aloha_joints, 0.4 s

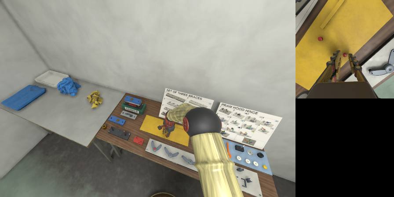R joints -40 31 37 80 0 32 68, 490 386 44, 0 0 -100, -48 -88 0, 25. Torso joints 285. Base. Camera 41 246 975, 54 41 -73, 61 -79 0
[-0.697, 0.546, 0.638, 1.396, 0.004, 0.554, 1.189, 0.19, 0.285, 0.000, 0.000, 0.000]

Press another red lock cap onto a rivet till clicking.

[-0.701, 0.568, 0.645, 1.385, -0.014, 0.538, 1.208, 0.00, 0.285, 0.000, 0.000, 0.000]
